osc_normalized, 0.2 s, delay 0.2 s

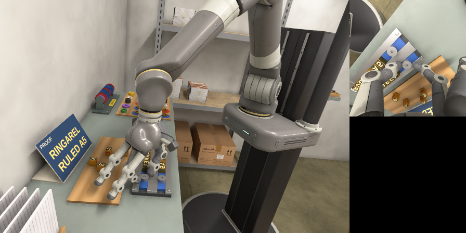R 556 134 44, 1 0 -100, 92 39 1, 27, tips 0 -27 176, 30 124 157, 0 24 178, -30 125 156. Base. Camera 726 636 463, -40 -83 -39, -91 38 13

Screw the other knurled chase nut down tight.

[-0.001, -0.003, -0.005, 0.004, 0.002, -0.008, 0.64, 0.000, 0.000, 0.000, 0.000, 0.000, 0.000, 0.000, 0.000, 0.000, 0.000, 0.000, 0.000, 0.000, 0.000, 0.000]
